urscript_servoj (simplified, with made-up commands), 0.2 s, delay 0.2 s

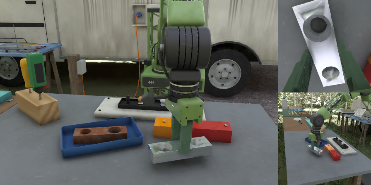R joints -10 45 84 0 50 73, 955 157 46, 0 0 -100, -89 -46 0, 43. Torso joints 571. Base. Camera 1478 186 383, -91 -23 -35, -24 97 -1
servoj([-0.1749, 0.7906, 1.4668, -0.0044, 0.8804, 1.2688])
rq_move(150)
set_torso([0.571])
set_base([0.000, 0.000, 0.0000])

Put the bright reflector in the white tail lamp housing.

servoj([-0.1689, 0.7411, 1.5014, 0.0027, 0.8953, 0.9455])
rq_move(173)
